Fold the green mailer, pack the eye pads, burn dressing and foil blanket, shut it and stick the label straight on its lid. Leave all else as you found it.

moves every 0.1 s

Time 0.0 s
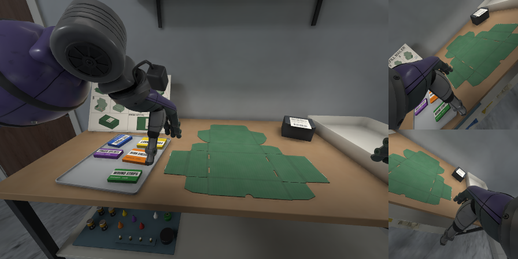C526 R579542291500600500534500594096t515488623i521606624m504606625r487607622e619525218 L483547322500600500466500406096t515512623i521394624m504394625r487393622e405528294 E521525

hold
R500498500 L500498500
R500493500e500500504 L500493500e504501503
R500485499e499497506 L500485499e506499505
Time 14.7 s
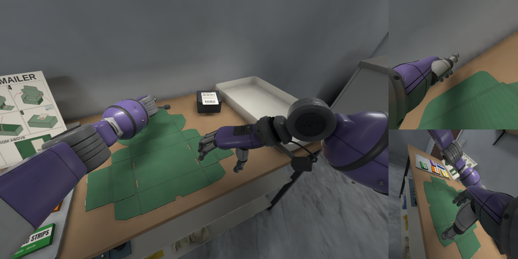C542 R515588308480598506406479526083t515498624i521596626m504596625r488597622e607555256 L439617409483592536538540417000t564404579i523419605m505416611r487422606e438565300 E512542

R462528476509492509500
R460527469510497511500
R462525464511501513500
R465521466510503513500
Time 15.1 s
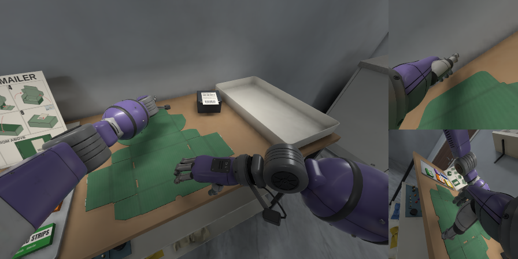C542 R499599296464591519410461519083t515498624i521596626m504596625r488597622e604568252 L440617409483591537538541417000t564404579i523419605m505416611r487422606e439565300 E512542

R478512478506502509500 L500501500
R492503492
hold
hold
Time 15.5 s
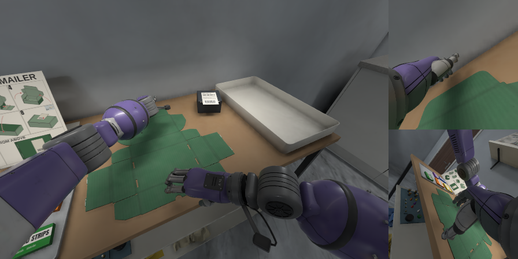C542 R495601292460589523412456518083t515498624i521596626m504596625r488597622e603575247 L440617409483591537538541417000t564404579i523419605m505416611r487422606e439565300 E512542

hold
L500501500
L501508499
L502515497500500499500
L502515497
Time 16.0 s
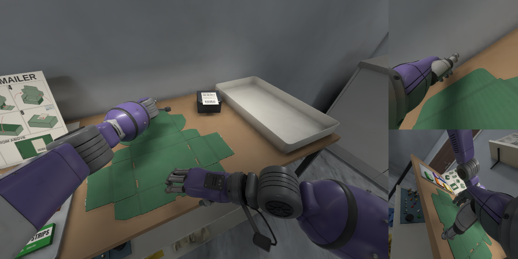C542 R495601292460589523412456518083t515498624i521596626m504596625r488597622e603574247 L440620409483591537538541417000t564404579i523419605m505416611r487422606e440566300 E512542

L500511499
hold
hold
hold
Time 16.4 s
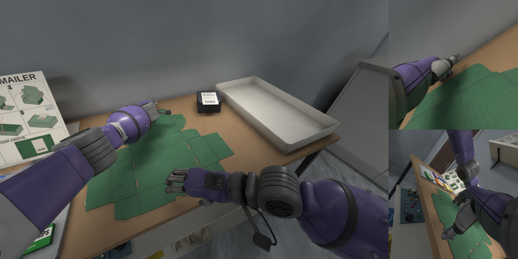C542 R495601292460589523412456518083t515498624i521596626m504596625r488597622e603574247 L440623409483591537539540417000t564404579i523419605m505416611r487422606e442567300 E512542

hold
L500502500500500501500
L500504501
L500504501
hold
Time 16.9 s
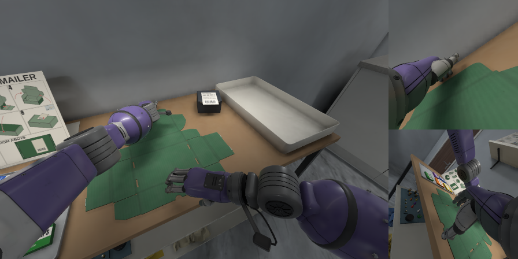C542 R495601292460589523412456518083t515498624i521596626m504596625r488597622e603574248 L440624409483591537538541417000t564404579i523419605m505416610r487422606e444566300 E512542

hold
R500506501 L503500492498500499500
R500512501501500500500 L506498485496500498500
R500515501 L507497482493500497500e471502493
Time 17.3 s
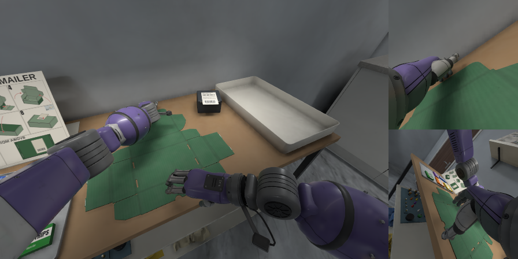C542 R495603292460589523412456518083t515498624i521596626m504596625r488597622e602575247 L441623406483592535539539416000t564404579i523419605m505415611r487422606e438568298 E512542

R500513501e500502498 L508496482491500496500e479497496
R501509501e500500499 L509496482489500495500
Re500499500 L508496482488500495500
R500501499500501500500 L508496482488501495500
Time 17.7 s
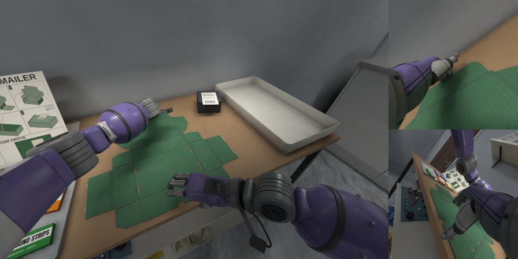C542 R495607293460589523412455518083t515498624i521596626m504596625r488597622e602576246 L445622398489597522541524412000t564404579i523419605m505415611r487422606e431567297 E512542

L508496483488501495500m500501500
L507496483488500495500
L506496485490500495500
L503497494493500497500m500502500
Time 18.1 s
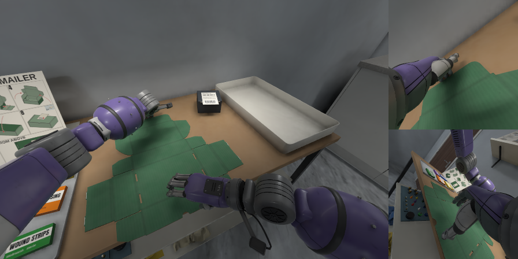C542 R495607293460589524412455519083t515498624i521596626m504596625r488597622e602576246 L448620391497600507541508409000t564404579i523419605m505415611r487422606e428566297 E512542

L499499503m500501500
hold
L499500502
hold
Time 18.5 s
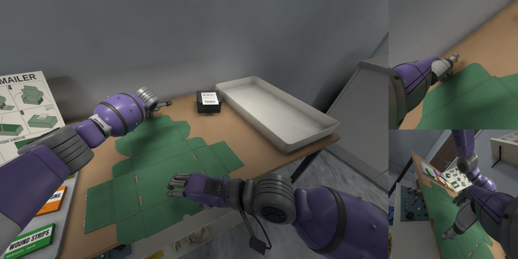C542 R495607293460589524412455519083t515498624i521596626m504596625r488597622e602576246 L448620391497600504541504409000t564404579i523419605m505417611r487422606e429565298 E512542

hold
R500506504500499499500 L499499503499499499500
R499512506 L498497505498499498500
R499511506 L498496506498499498500
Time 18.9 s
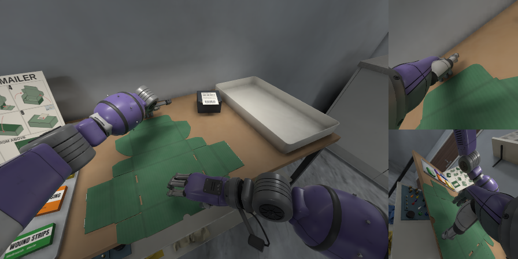C542 R495609294461589524412456518083t515498624i521596626m504596625r488597622e602576247 L448620392499600502542503409000t564404579i523419605m505416611r487422606e431564299 E512542

R500507502 L498496505498500498500
R500505500
R500506500
R500507501
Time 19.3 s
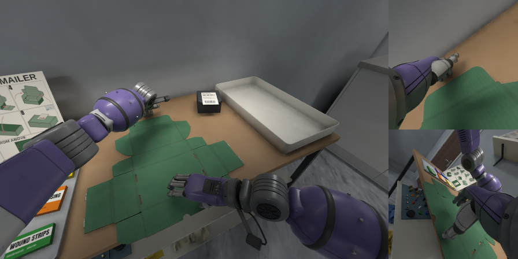C542 R495610295461589524412456518082t515498624i521596626m504596625r488597622e601577247 L447618393501600501542500409000t564404579i523419605m505416611r487422606e432563300 E512542

R500508501
hold
hold
Rt499498500
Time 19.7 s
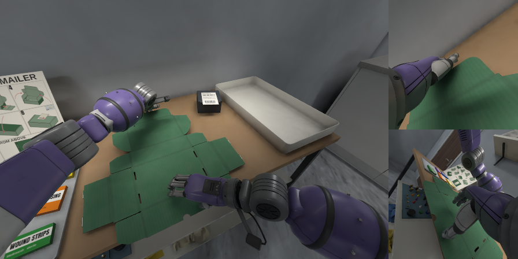C542 R495611295462589524411457518082t515499624i521596626m504596625r488597622e601577247 L447619393501600501542500409000t564404579i523419605m505416611r487422606e432563300 E512542

R499506500t499497500 L500500501
L500500500
L503499495497499499500
L505498489495499499500
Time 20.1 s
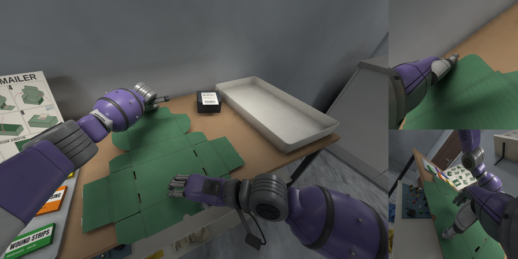C542 R495611295462589524411457518082t515499625i521596626m504596625r488597622e601577247 L448618393501600499543499410000t564404579i523419605m505416611r487422606e432563300 E512542

Rt499497499 L508497485494500498500
R499505501t499496499 L507498485494500498500
R499501501 L504499490
R500496501501499501500
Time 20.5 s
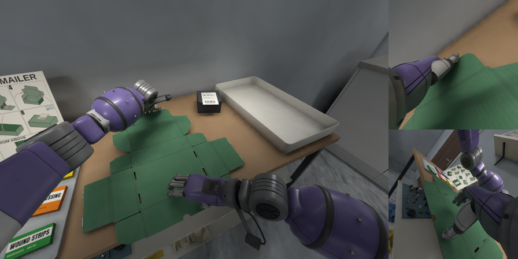C542 R495611295462589523411457518083t515498624i521596626m504596625r488597622e601577247 L450617387503600493543492410000t564404579i523419605m505416611r487422606e429563299 E512542

R502495505504498496500
R503497509508498490500
R503500512511498487500t500501500
R504502512511498486500t501502500
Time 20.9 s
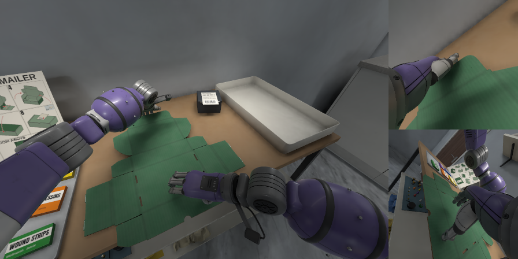C542 R496610298472591531407466512086t514495624i521596626m504596625r488597622e600576250 L450617386503600492543491410000t564404579i523419605m505416611r487422606e429563298 E512542

R504503513511498485500
R504503514511498485500
R504504513511498485500
R505504513511498485500
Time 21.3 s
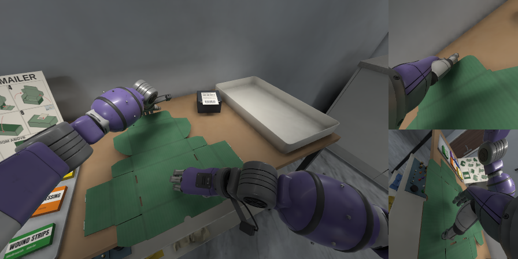C542 R499611304489589545401486505084t515497624i521596626m504596625r488597622e596575255 L450617386503600492543492410000t564404579i523419605m505416611r487422606e429563298 E512542

R504510511510498487500
R503514509508498490500
R501516504504499494500
R501513501
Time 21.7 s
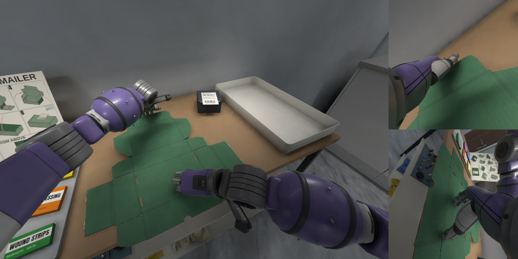C542 R500615308500584554400499502084t515497624i521596626m504596625r488597622e593576258 L450617386503600492543492410000t564404579i523419605m505416611r487422606e429563298 E512542

R501511500
hold
Ri503499500
Rt501501501
hold
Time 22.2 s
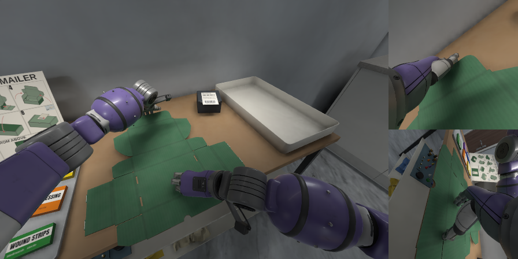C542 R500616308499583555400498502084t514497624i518596625m504596625r488597622e593576257 L450617387503600492543492410000t564404579i523419605m505416611r487421606e429563299 E512542

Ri504499501
L502490499
Rt502502500i505499501 L505471494
L508457490e485486500
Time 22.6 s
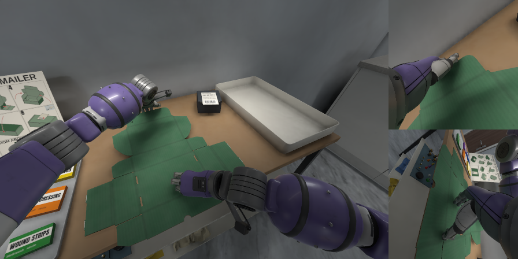C542 R500616308499583555400498501084t514497624i518596625m504596625r488597622e594576257 L452609385503600493543492410000t564404579i523419605m505416611r487420606e427562298 E512542

Rt503502500i506499500 L509453487499501499500e486484501
L511454484e488484501
Ri506499501 L512455482i500501499r500502500
Rt502503501i507498501 L513456479498500500500
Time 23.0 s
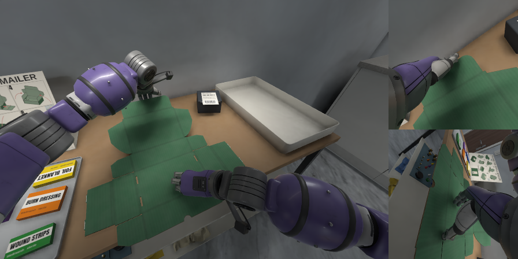C542 R500616308499583556400498502084t515497624i519596625m504596625r488597622e594576257 L456591378504600492542491410000t564404579i523419605m505416611r487421606e422556299 E512542

Rt502503501 L514458478
L515459475498500499500i500501500
L516462472498500499500
Ri507498501 L518465469497500499500
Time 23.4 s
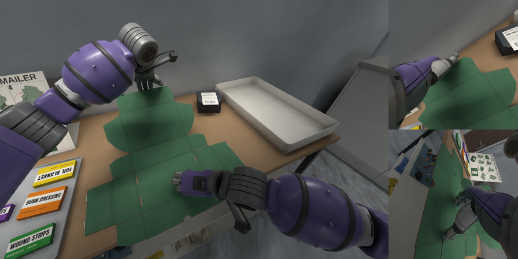C542 R500616309499583556400497502084t515497624i520596625m504596625r488597622e594576257 L463574366505599490542489410000t564404579i523420605m505416611r487422606e420551299 E512542

L519468467e500484504
L520473465e495476503
L520477463498501500500r501501500e493472502
Rt502503500 L522481460497502499500e494471501
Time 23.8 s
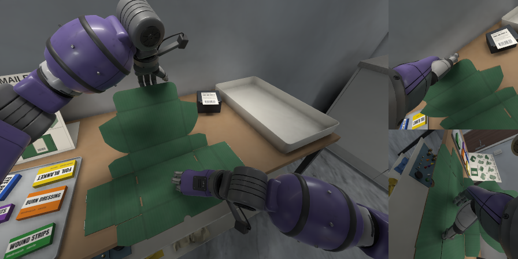C542 R500615309499583556400497502084t515497625i521596625m504596625r488597622e594576257 L470564353506599489542488410000t564404579i523420605m505416611r487422606e418543300 E512542

L523484458497502499500e496471501
Rt502503500i507497501 L522489457497502499500e497471500
L522495456497503499500e499474500
L522500456496504499500e498474499
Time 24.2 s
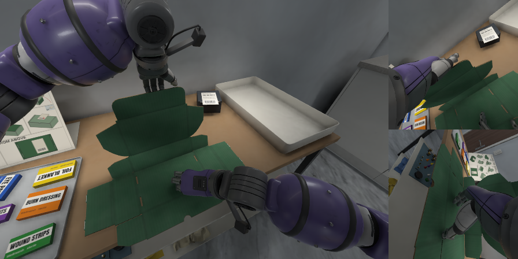C542 R500615309499583556400497502082t515498624i521596626m504596625r488597622e594576257 L480560333506599486538484409000t564404579i523420605m505416611r487422606e417532300 E512542

Ri506497500 L521506456496506499500e499473498
Rt501502501 L519511456495506498500i500499500r499501499e501476498
L518516458494506498500r499500500e501477498
L517521460494506498500e505479499
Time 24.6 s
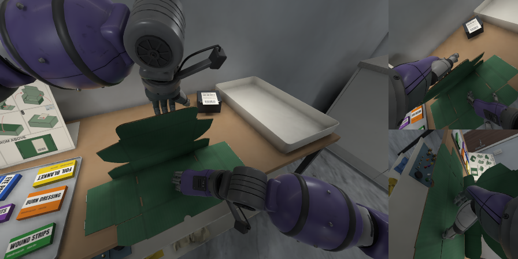C542 R500616309499583556400497502082t515499625i521596625m504596625r488597622e594577257 L489565315507598479530478407000t564404579i523419605m505416611r487423606e417522299 E512542

L516523464494506498500r500499500e507486501
Rt501501500i506497501 L514527466493506498500i500501501e508501504
L512527469493506498500
L511527473494506499500m500499500
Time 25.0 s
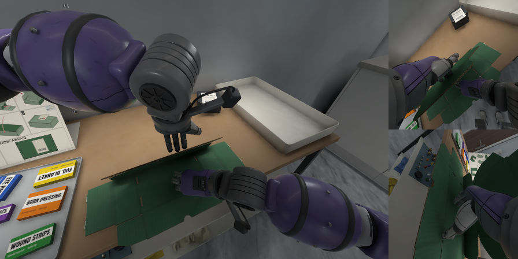C542 R500616309499583556400497502082t515499625i521596625m504596625r488597622e593577257 L494576300507595470521470407000t564404579i523420605m505417611r487422605e421520301 E512542

L510529476495505499500
L508522481496504499500i500500499
Rt501500500i506497501 L503511491
Lm500499501
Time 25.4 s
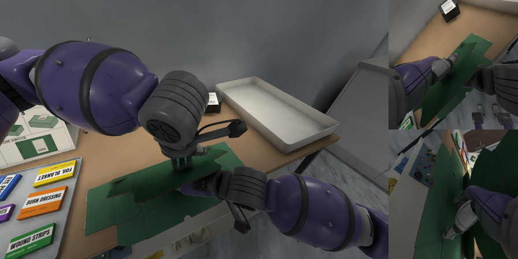C542 R500616309499583556400497502082t515498625i521596625m504596625r488597622e593577257 L497583294506594466517466408000t564404579i523420605m505416611r487422605e424525303 E512542

hold
hold
hold
L497492510502498500500
L491476524504495501500m500501500
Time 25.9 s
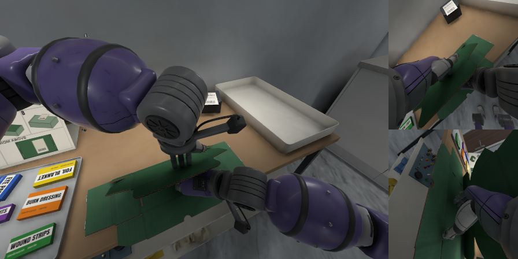C542 R500616309499583556400497502082t515498624i521596625m504596625r488597622e593577257 L496580296507594468519467407000t564404579i523420605m505415611r487422605e424525303 E512542

L486465535506493501500
Rt502499500 L485461539507493501500
L483465541507493502500e488482491
L482471545506493502500e489485491
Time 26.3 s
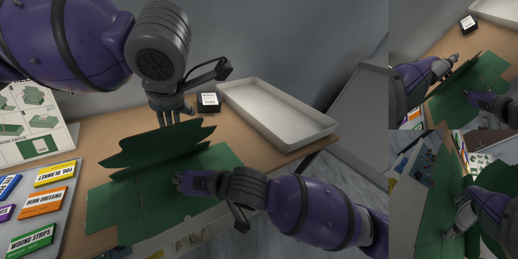C542 R500616309499583556400497502083t515498624i521596625m504596625r488597622e594577257 L490567311507597477528475407000t564404579i523420604m505416611r487422605e418518299 E512542

L480478547505493502500
L480482549505493502500
L478486551505494502500
L476494552504495501500
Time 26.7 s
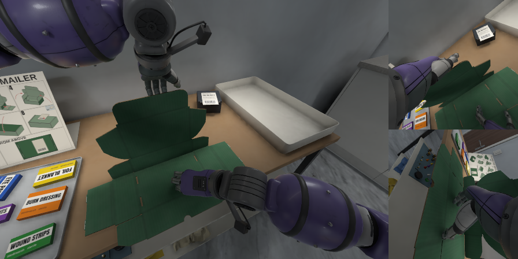C542 R500616309498583556400497502083t515498624i521596625m504596625r488597622e593577257 L480558333507599484538483409000t564404579i523420604m505416611r487422605e415515297 E512542

L475501551503496501500
L473504552503497501500e497504499
R503506498 L470502542505501502500e491502495
R504497496 L467495524509508503500
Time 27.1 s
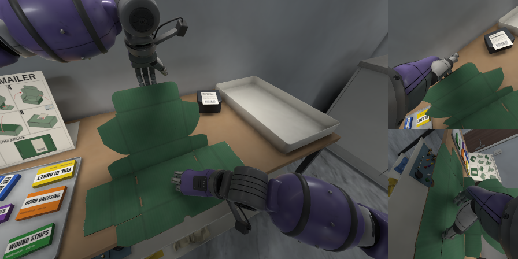C542 R500615308499583555400497502084t516498625i522597625m504596625r488597622e594576256 L468558351505599489539488409000t564404579i523420604m505416611r487422605e412516295 E512542

R505485498t501499500e504486507 L464491502511513503500
R506472503t499500500 L460492483512516503500e453511465
R507464509i497501500 L460499469510516502500
R508463510i495502499 L460507461508515502500
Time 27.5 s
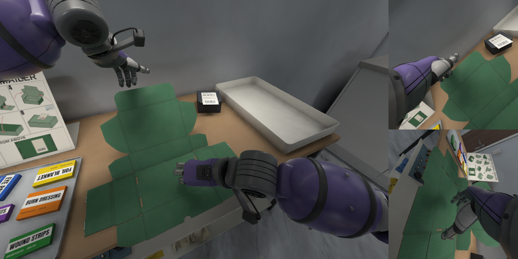C542 R503604310501584555400500502082t516497624i525594626m504596625r488597622e596570260 L452556344500600504518504402000t564404579i523420604m505416611r487422605e395521282 E512542

R507470508i495502499 L460509458507514501500
L461511457506513500500
R501497501 L461511456506513500500
L461511456506513500500
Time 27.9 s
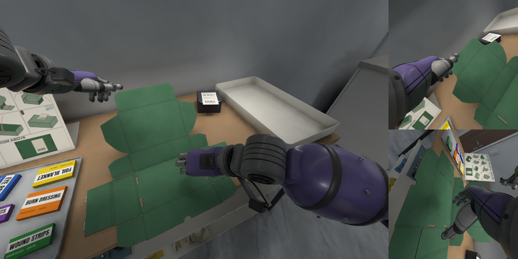C542 R504598312501584555400500502083t515497624i521596625m504596625r488597622e597565262 L436560326501599515498515401000t564404579i523420604m505416611r487422605e378530254 E512542

L469509466504510500500
L485505484
L496502497500501500500
hold
